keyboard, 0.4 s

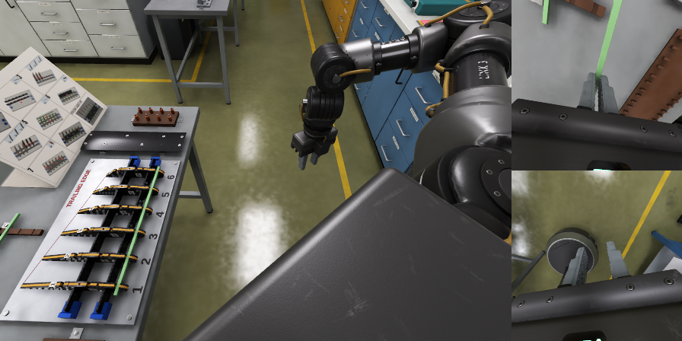R 152 549 455, 0 100 0, 88 0 47, 32. L -615 569 -72, 0 100 0, 99 0 11, 7. Base. Camera 1521, 0 79 61, 100 0 0

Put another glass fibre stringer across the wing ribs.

L> d40 r10 w81 q7 x7
